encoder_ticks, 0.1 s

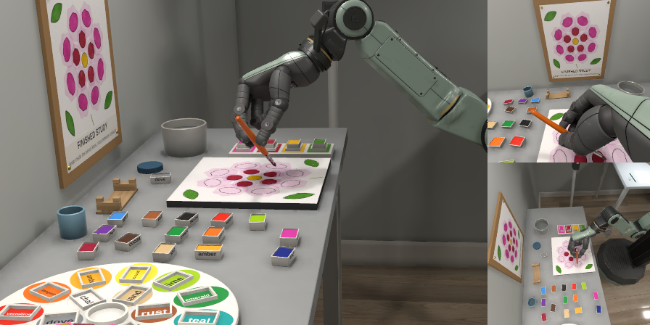R joints -11 17 117 12 -86 43, 649 204 102, 11 60 -79, 97 -23 -4, 6, tips 20 42 149, 31 66 150, 8 68 150, -14 52 68. Torso joints 532. Camera 356 1390 425, 25 -93 -29, -97 -24 -5
1925,2241,3377,2184,1067,2532,6,20,42,149,31,66,150,8,68,150,-14,52,68,532

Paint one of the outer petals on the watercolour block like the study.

1920,2238,3368,2180,1079,2533,0,24,61,143,28,53,145,8,63,147,-13,52,68,532
